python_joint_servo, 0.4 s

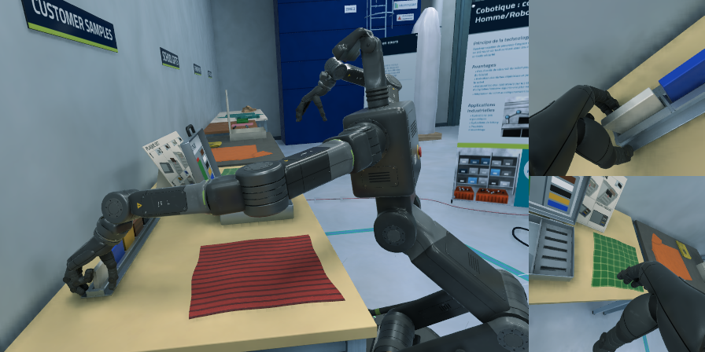R joints -9 110 59 130 -79 85 -124, 360 -270 1094, 0 0 -100, 100 0 0, 96, tips 15 -12 123, 21 106 124, 4 106 125, -13 107 122, -28 104 102. L joints 85 72 -82 56 77 -49 21, 549 674 823, 0 0 -100, -85 -52 0, 50, tips 15 -14 124, 24 -79 125, 6 -79 125, -10 -41 66, -21 -39 60. Torso joints 201. Base. Camera -142 1075 1245, 47 -84 -26, -88 -47 -7
right.servo_j([-0.150, 1.918, 1.028, 2.266, -1.371, 1.490, -2.163])
right.gripper.move(0.096)
right.move_thumb(0.015, -0.012, 0.123)
right.move_index(0.021, 0.106, 0.124)
right.move_middle(0.004, 0.106, 0.125)
right.move_ring(-0.013, 0.107, 0.122)
right.move_little(-0.028, 0.104, 0.102)
left.servo_j([1.483, 1.253, -1.436, 0.975, 1.341, -0.849, 0.359])
left.gripper.move(0.050)
left.move_thumb(0.015, -0.014, 0.124)
left.move_index(0.024, -0.079, 0.125)
left.move_middle(0.006, -0.079, 0.125)
left.move_ring(-0.010, -0.041, 0.066)
left.move_little(-0.021, -0.039, 0.060)
torso.move(0.201)
base.move(0.000, 0.000, 0.000)

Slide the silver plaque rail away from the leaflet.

left.servo_j([1.482, 1.249, -1.436, 0.981, 1.334, -0.850, 0.370])
left.gripper.move(0.041)
left.move_thumb(0.015, -0.020, 0.124)
left.move_index(0.024, -0.074, 0.125)
left.move_middle(0.006, -0.074, 0.125)
left.move_little(-0.021, -0.039, 0.059)
